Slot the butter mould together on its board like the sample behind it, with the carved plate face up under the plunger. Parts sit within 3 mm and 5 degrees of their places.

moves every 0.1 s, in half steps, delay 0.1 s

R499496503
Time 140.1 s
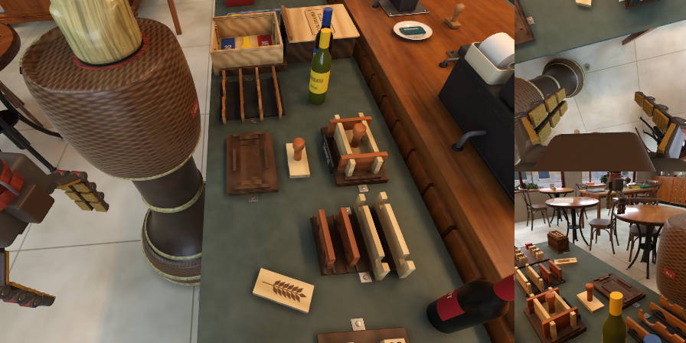C553 R425600293499600501488501401132e414453362

R508502502
R523510502500498500500
R547524502500490500500
R573536502500480500500
R590544502499466498500
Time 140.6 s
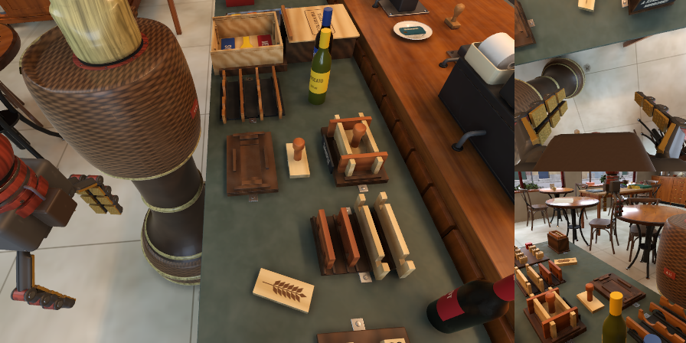C553 R432604292499600501493501400132e417455360

R598548502499452498500
R599548501499444498500
R598548502499442498500
R597548501499442498500
R598548502498440497500
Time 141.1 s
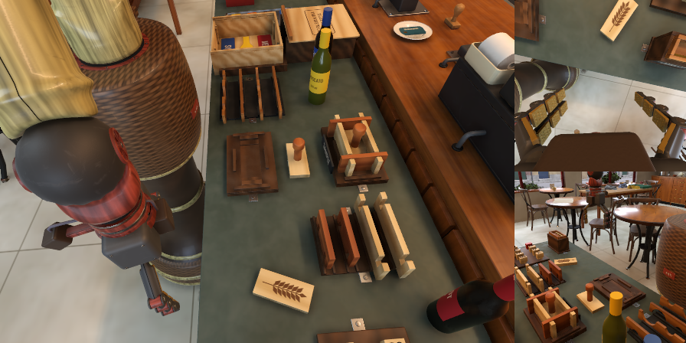C553 R458617292498600501537501407132e432465352

R599548501498440497500
R599548501499442498500
R599548501501442497500
R598550502501440497500
R597550501498446497500
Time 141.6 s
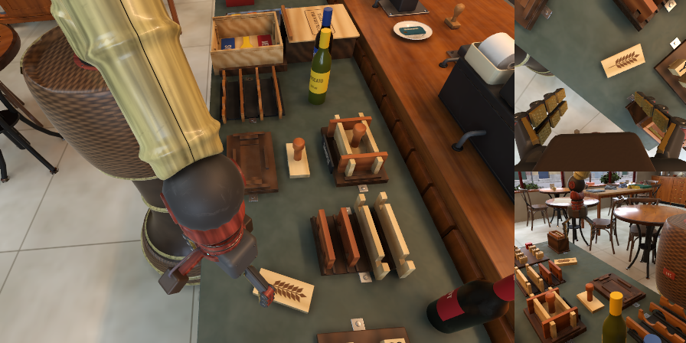C553 R482630292499600501576502435132e449478347

R594552500498454497500
R578552501498466497500
R554552502499482498500
R529542500499494498500
R509528499499498496500
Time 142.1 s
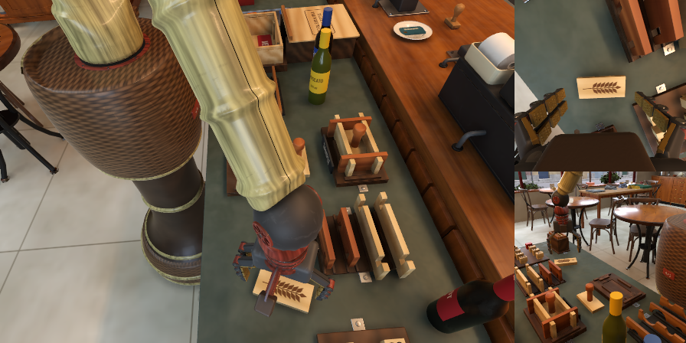C553 R504646291498600500594502466132e463494344

R497514499
R495508503499500498500
hold
R501500502
hold
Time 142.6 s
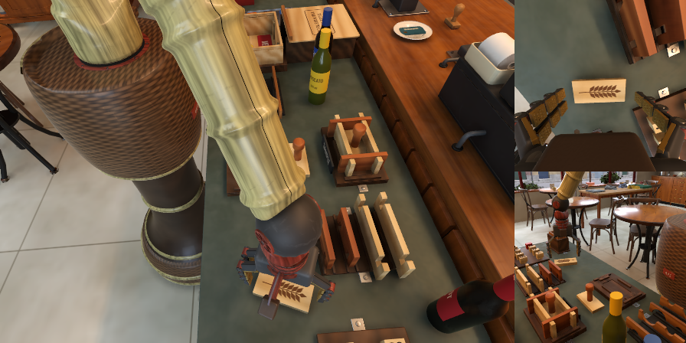C553 R505650291500600500594500467132e465498343

hold
R497494502
hold
hold
hold
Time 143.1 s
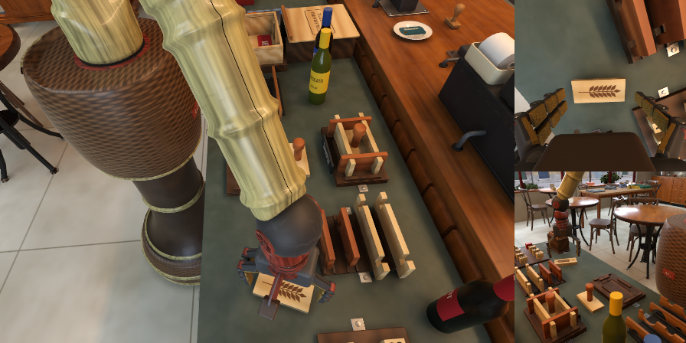C553 R505650291500600500594500467132e465498343

hold
hold
R497494502
hold
R498494504
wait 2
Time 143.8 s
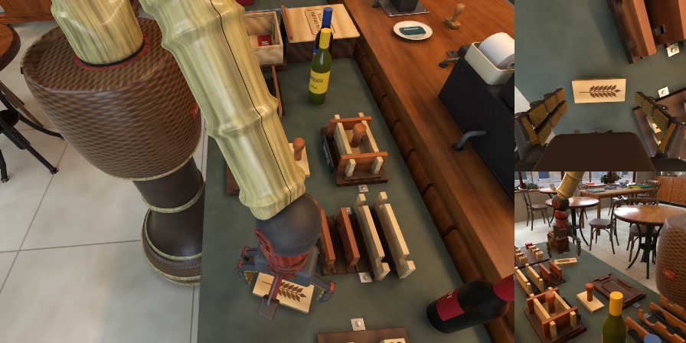C553 R505650291500600500594500467132e464498343

hold
R495510503
R494524506
R494532506
R498528501499500498474
R497520502
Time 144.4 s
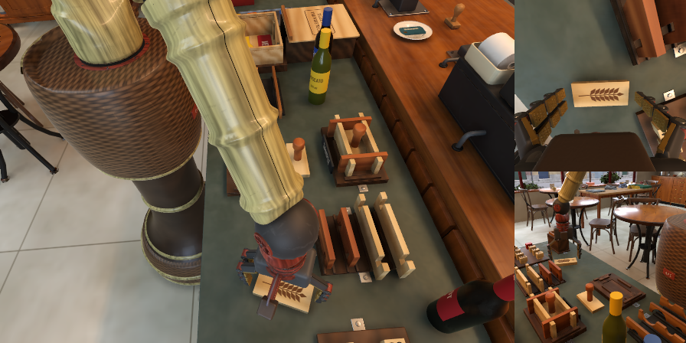C553 R504654292500600500594500467132e465501342

R497508502
hold
R499496503
hold
hold
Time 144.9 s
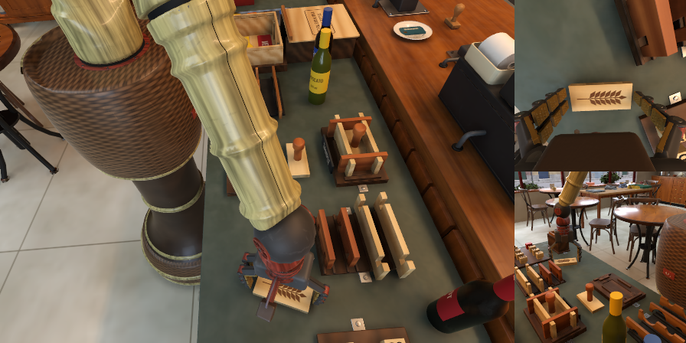C553 R504657292500600500594500467129e466503341

hold
hold
R497482507500502500500
R494466516
R489458545500508500500
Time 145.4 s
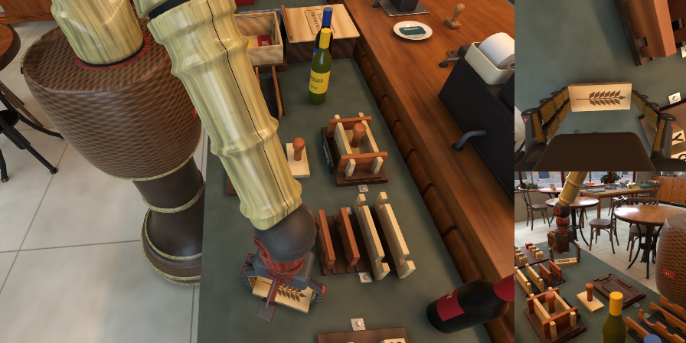C553 R504657292500600500594500467118e465502341

R481462580500518500500
R476472605500532500500
R474480613501542502500
R473486614503548501500
R474488613503550501500
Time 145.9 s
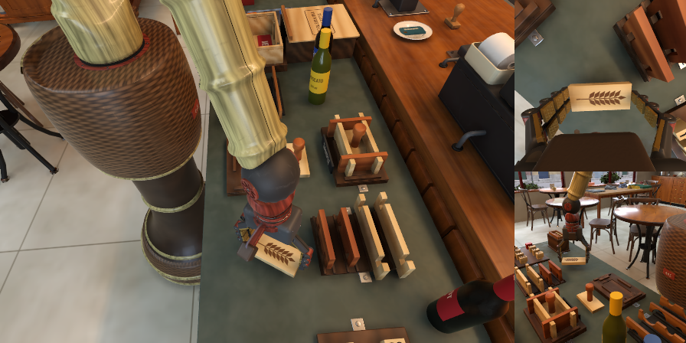C553 R500649313501600499585499447117e464489352

R476488615503552501500
R474488616503552501500
R474486616503552501500
R474486616503552501500
R474486616503552501500
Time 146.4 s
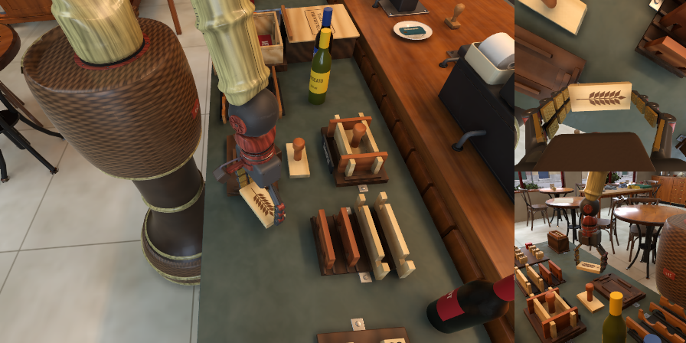C553 R493647342500600499551499414117e465479367

R473488614502550499500
R476490612502544499500
R476496608503536501500
R481510587503522501500
R486524562503510501500
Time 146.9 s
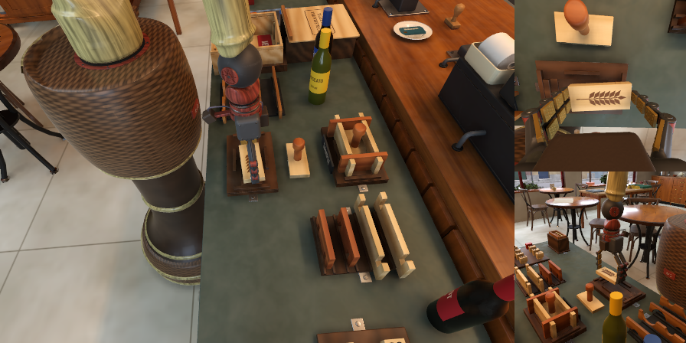C553 R487644371500600499511499401117e467473384

R494526531
R497524509
R497514499
R499506498
hold
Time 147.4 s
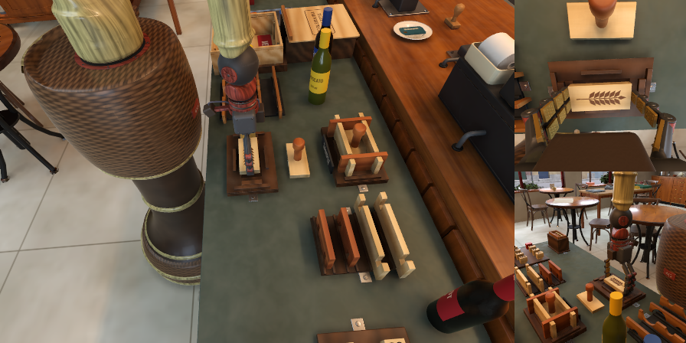C553 R485651380499600500507500400117e471478387

hold
R498498501
hold
hold
hold
hold
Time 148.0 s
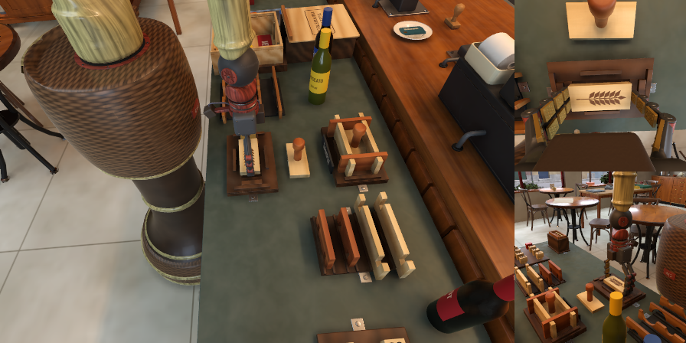C553 R485651380500600500507500400117e472479386

hold
hold
R497498499
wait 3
R500498500499502498500
R502498499
R502500499
R502500499
R500502500
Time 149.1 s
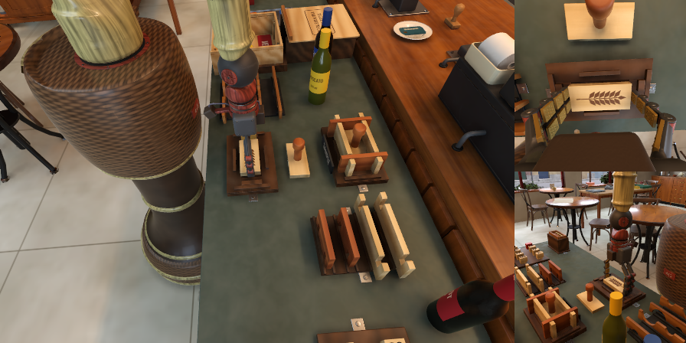C553 R486652379500600500506500400117e472479386

R498504501
R497506499
R497506499
R498506501
R498506501
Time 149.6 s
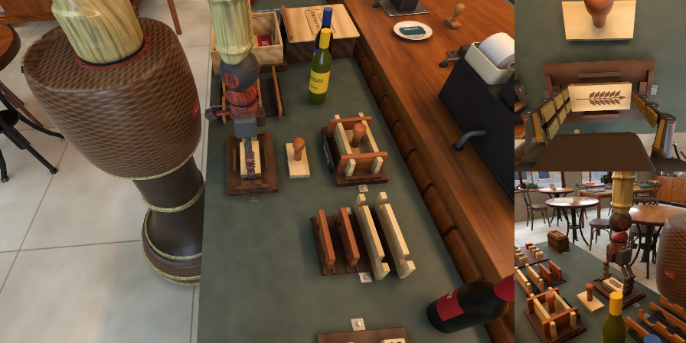C553 R486653379500600500506500400118e473481386

hold
hold
hold
R497500499500500500510
R497498499500500500507
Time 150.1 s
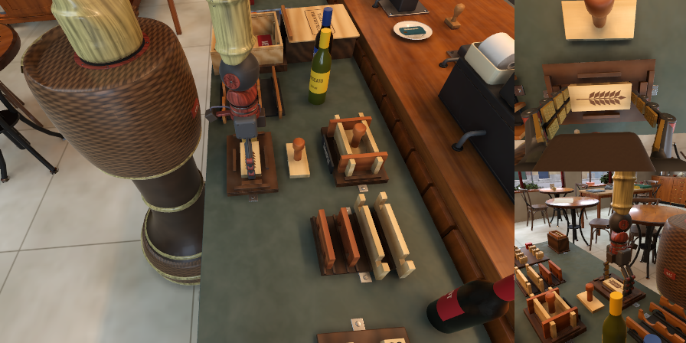C553 R486654379500600499506499400118e473481386

R497496499
Re484504513
hold
hold
hold
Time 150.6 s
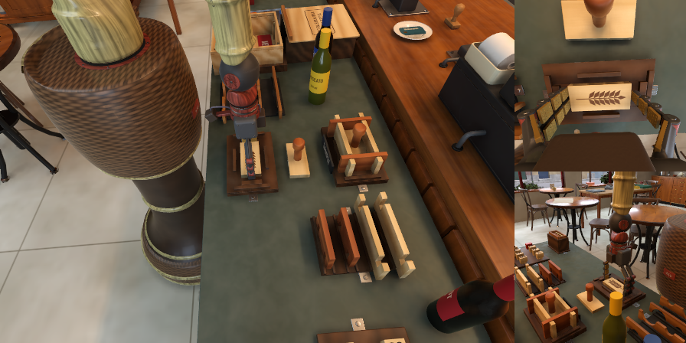C553 R486654379500600499506499400125e471481387

hold
R498482501
R500464500
R504440495499502498500
R511424488500508500460
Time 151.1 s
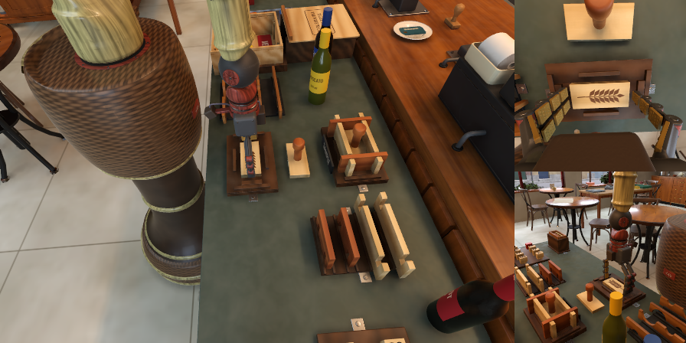C553 R486651379500600499506499400125e470478387

R533426471500518500460
R554440452501532502460
R569460437501544502500
R571476433500550500460
R570486436500554500460
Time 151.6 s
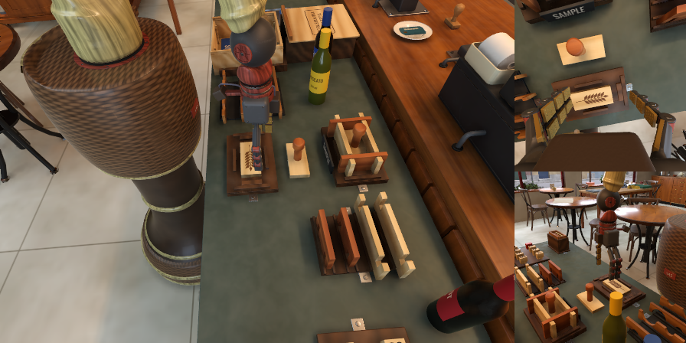C553 R496635370500600499485499401113e463468387

R569486437500554500460
R567484438500554500460
R567484438499554498460
R569486437499554498460
R569486437499554498466
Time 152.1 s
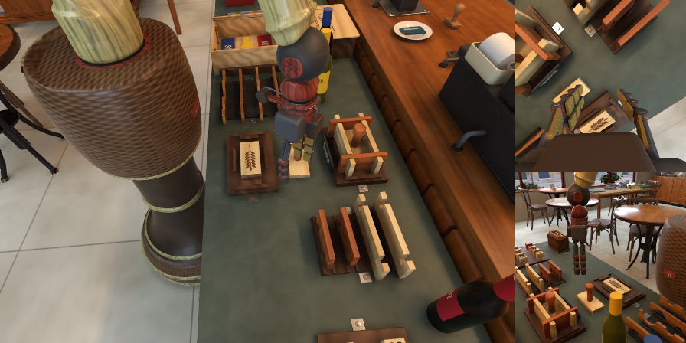C553 R513632354499600500443499418072e469473381

R572486438499554498500
R570484439501554497500
R567484438501554497500
R569484437499554498500
R573486437499550498500
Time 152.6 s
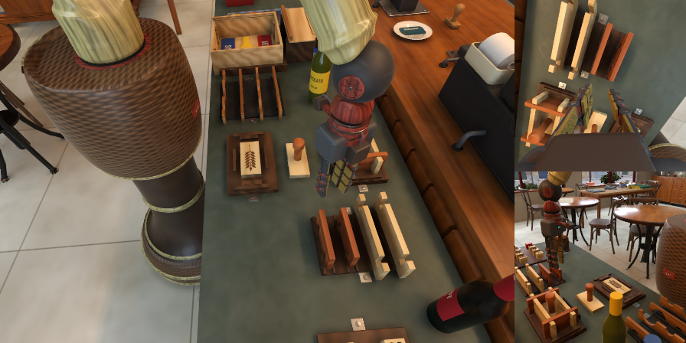C553 R532629338500600500411500455034e476480373

R573490437499544498500
R565500442499532498500
R551512454499520498500
R528522474
R509526492499502498500
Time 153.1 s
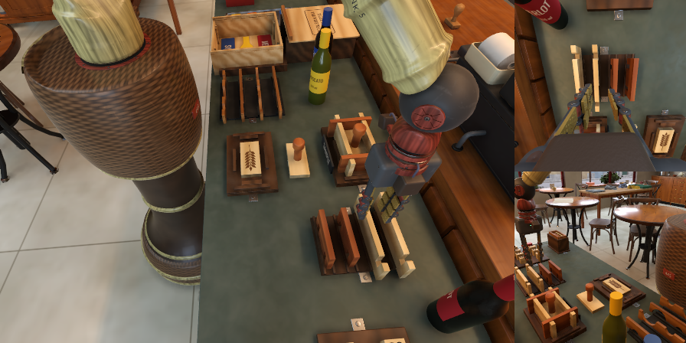C553 R552629320499600500400500493034e484493365

R500518500
R498508504
R498502504
hold
hold
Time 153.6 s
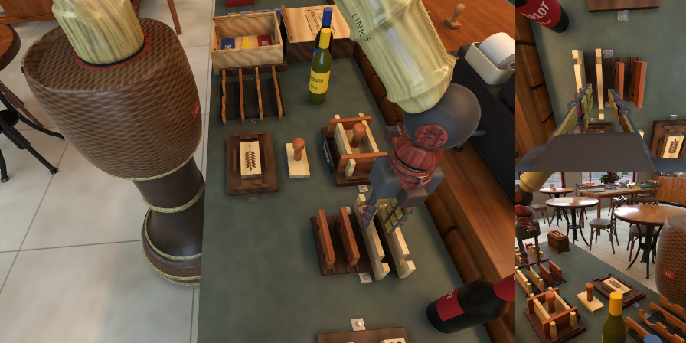C553 R553634318500600500400500494034e486497364

hold
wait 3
R498494504
hold
hold
hold
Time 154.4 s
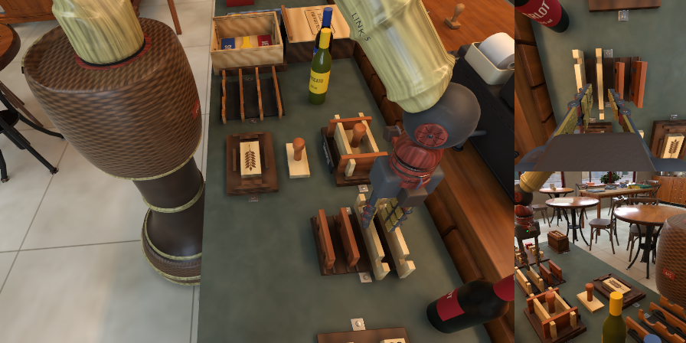C553 R553634319500600500400500494034e486497364

R498508501
R497520499
R497532499
R498534501
R497532502
R498522504500500500466
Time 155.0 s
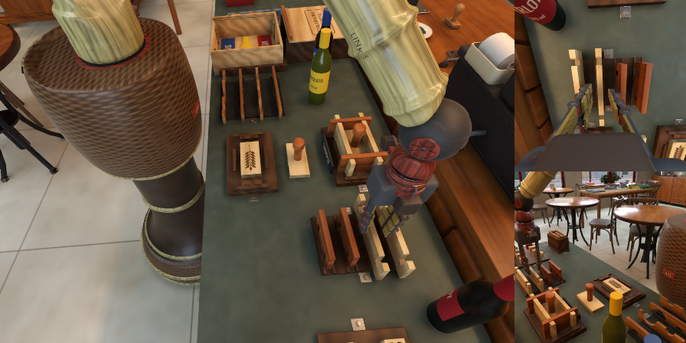C553 R553640318500600500400500494034e487502363

R497514502
R497508502
R498500501
hold
hold
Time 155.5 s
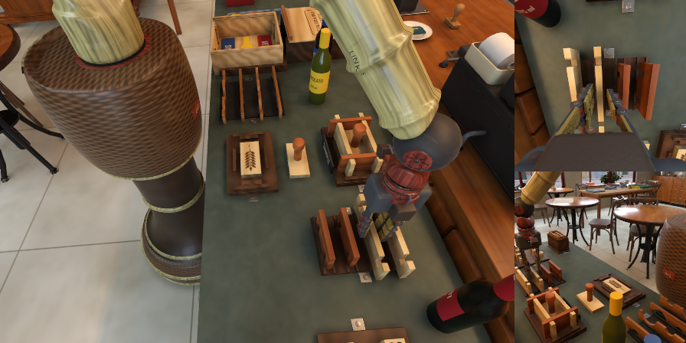C553 R553645318500600500400500494024e488505362

hold
hold
hold
R498480504
R496460505
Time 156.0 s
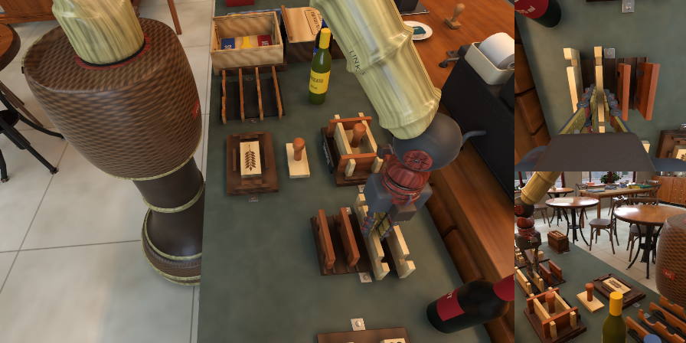C553 R553645318500600500400500494011e488505362

R489430509
R474414519
R452414537
R433430554498500501500
R421454565
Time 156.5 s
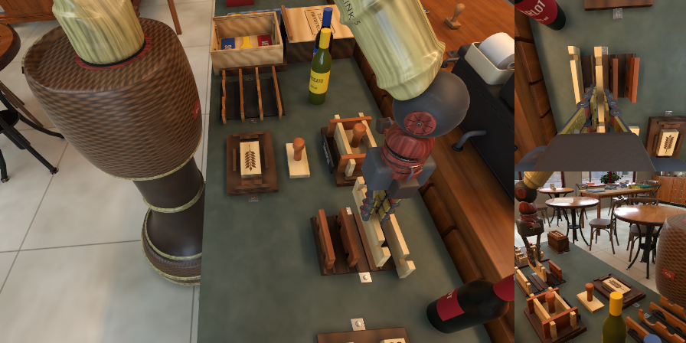C553 R548629322501600500400501494011e482490367

R414474569498500501500
R410492570
R410498570498500501500
R410502570
R409502573
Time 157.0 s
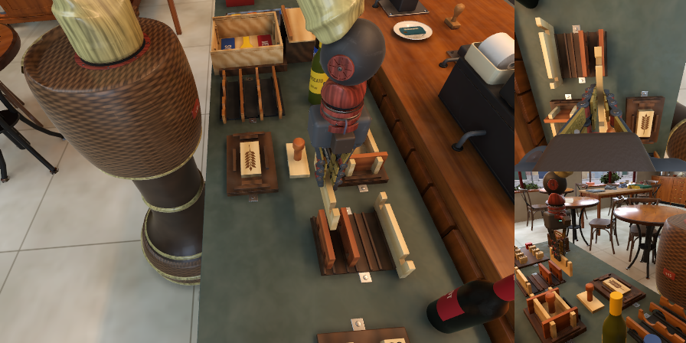C553 R526623339501600497400501494011e469472377

R409502573499500503500
R411500571498500501500
R411500571
R411502571
R410502570499500503500
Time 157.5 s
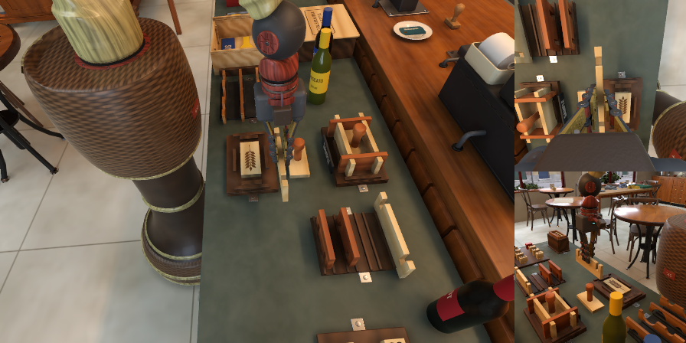C553 R503624358501600496400501494011e459463386

R411504569498500501500
R415512567
R421524562
R445536544
R468544524
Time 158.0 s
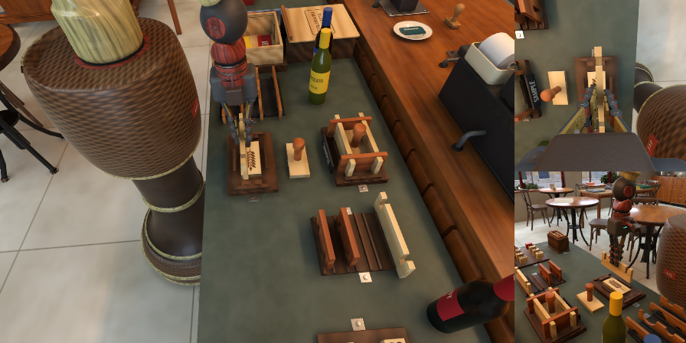C553 R481628376501600495400501493011e450460395

R487536509
R494524502
R497512499
R497506499
hold
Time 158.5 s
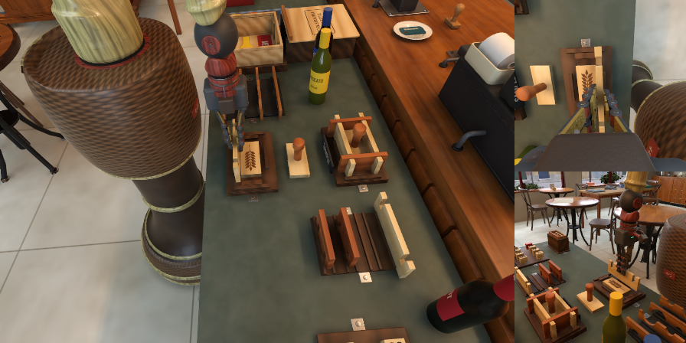C553 R477637379500600495400500493011e453466394

hold
R498496501
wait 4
R499498498
hold
hold
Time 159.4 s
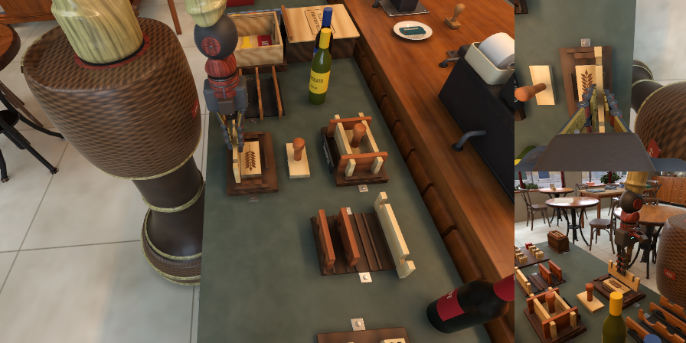C553 R477637379501600495400500493011e453467394

R497498499
hold
hold
R498496501498500501500
R498498501499502503500
R497502502
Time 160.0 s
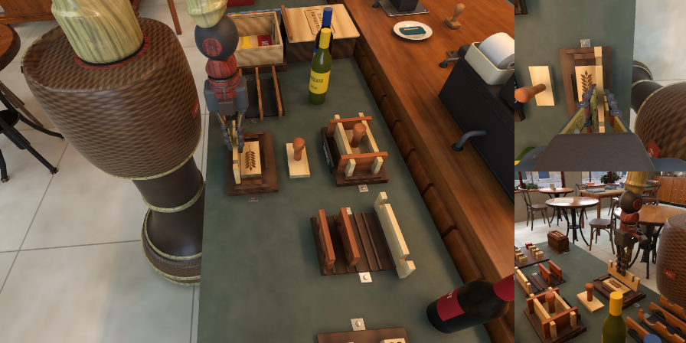C553 R477637378500600495400500493011e453467394

R498506501500500500500
R500506500
R500504500
R499504503
R498504504
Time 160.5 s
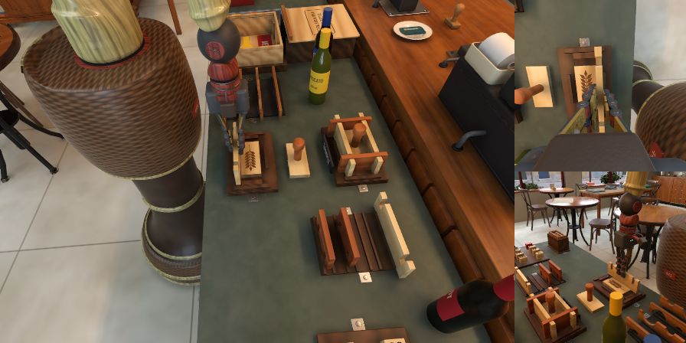C553 R477639379499600495400499494011e454469394

R499502506
R497500507
R496502505503500501500
R498504501507500500500
R498506497508500502500
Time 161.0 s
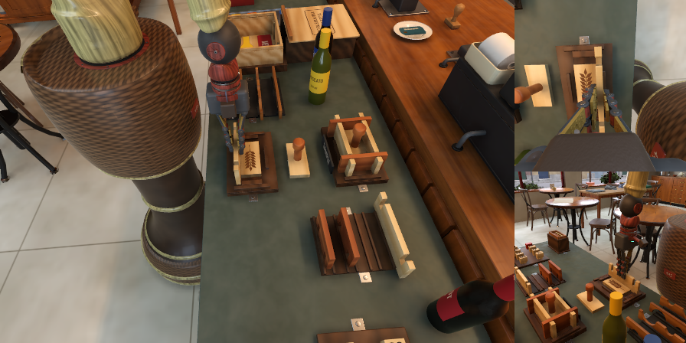C553 R477640379499600495400499494011e454470394

R497510495508500502500
R497510495
R496506498
R497504499
hold
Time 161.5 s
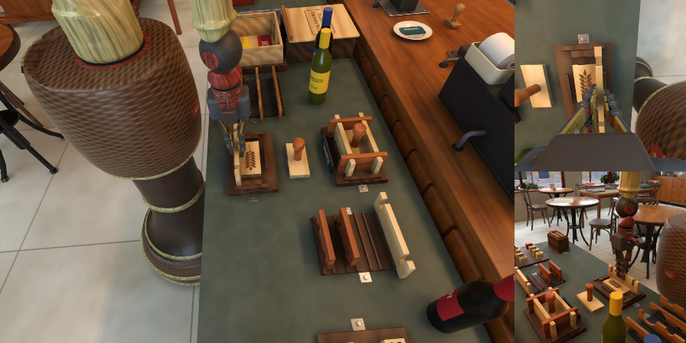C553 R477642379499600500400499494011e464469386

hold
R497502499500500500515
R497498499
hold
hold
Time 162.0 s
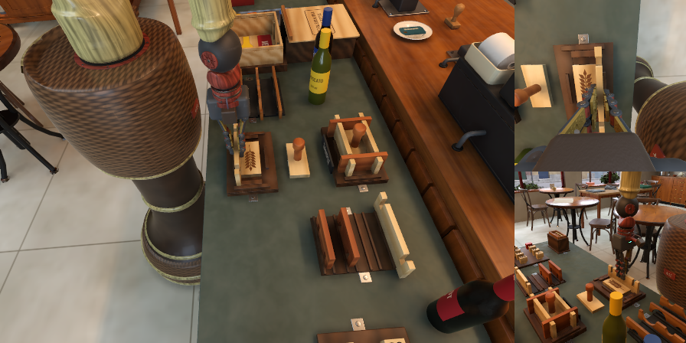C553 R477642379499600500400499494012e464469386

hold
hold
hold
hold
R498480501
R499464498500500500508
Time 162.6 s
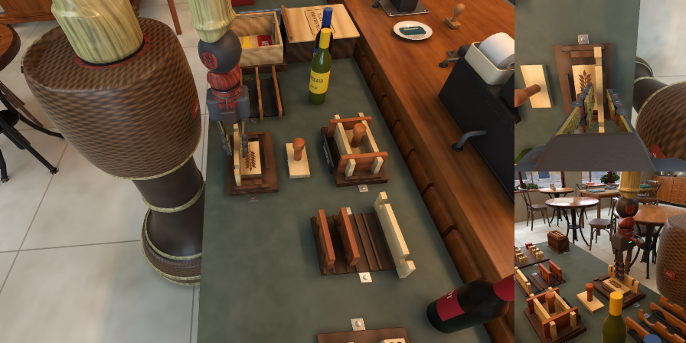C553 R477642379499600500400499494026e463470386

R509448492
R522446486
R550454467
R575472450
R590486440
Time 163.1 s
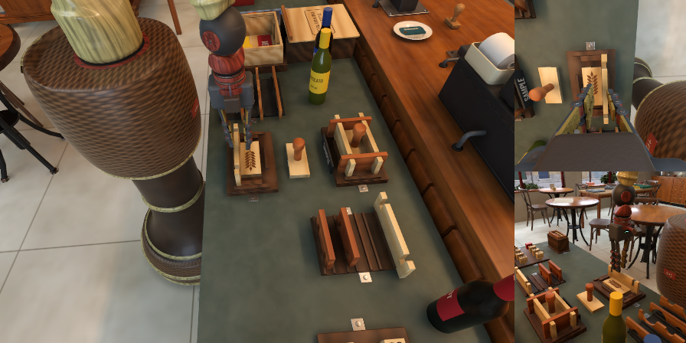C553 R482631375499600500400499494029e458461389

R593492438
R590492437
R590492437
R589492438
R590492440
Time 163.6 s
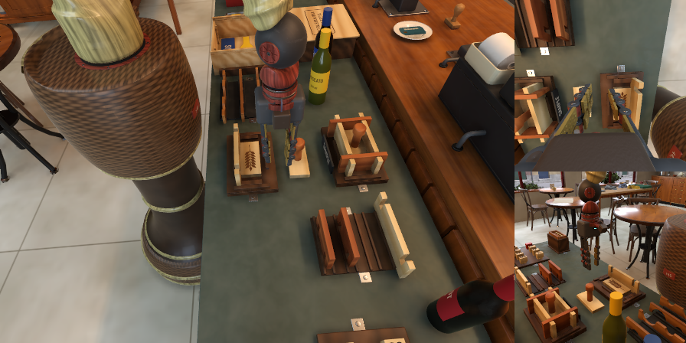C553 R507629358498600500400498494034e466467383

R592492439498500497500
R593492438
R592492439
R591492442
R591492442
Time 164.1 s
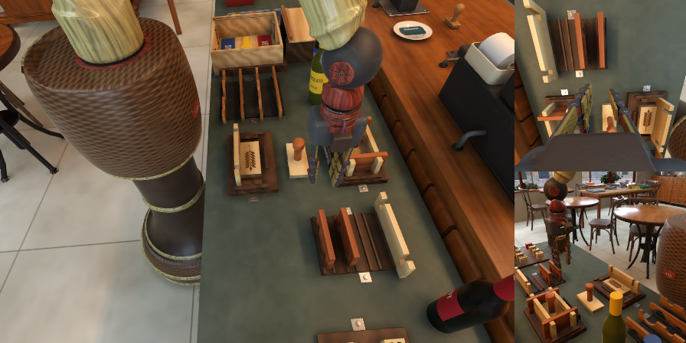C553 R531628342499600500400499494034e476476376

R593490441
R592492439
R588494441
R578504448
R565514457499500496500
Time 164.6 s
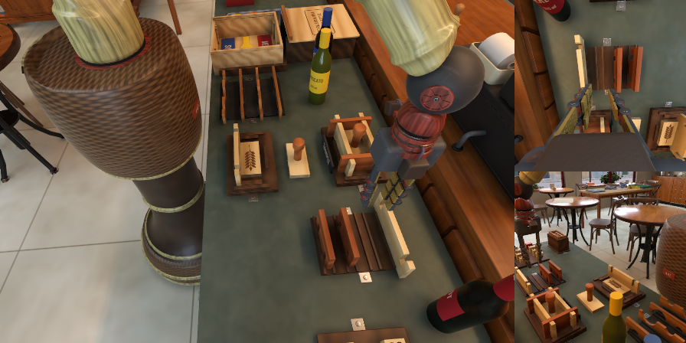C553 R556627325498600500400498494034e486491368

R540526473
R517530489
R500522500
R498510504
hold
